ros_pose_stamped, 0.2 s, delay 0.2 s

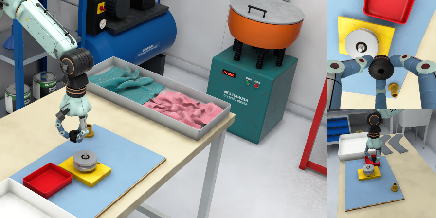R 536 -110 132, 1 0 -100, -88 48 -1, 31, tips 0 -24 145, 20 12 145, -22 11 145. Camera 1240 -1306 1078, -29 81 -51, 91 39 11
pose: {position: {x: 0.5361, y: -0.1103, z: 0.1323}, orientation: {x: -0.512, y: 0.859, z: -0.004, w: 0.004}}
gripper: {position: 0.0313}
thumb: {thumb_x: 0.0000, thumb_y: -0.0238, thumb_z: 0.1452}
index: {index_x: 0.0197, index_y: 0.0116, index_z: 0.1445}
middle: {middle_x: -0.0216, middle_y: 0.0110, middle_z: 0.1450}

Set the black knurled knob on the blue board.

pose: {position: {x: 0.4664, y: -0.0934, z: 0.0940}, orientation: {x: -0.488, y: 0.873, z: -0.002, w: 0.001}}
gripper: {position: 0.0163}
thumb: {thumb_x: 0.0000, thumb_y: 0.0055, thumb_z: 0.1290}
index: {index_x: -0.0162, index_y: -0.0064, index_z: 0.1185}
middle: {middle_x: 0.0167, middle_y: -0.0097, middle_z: 0.1160}
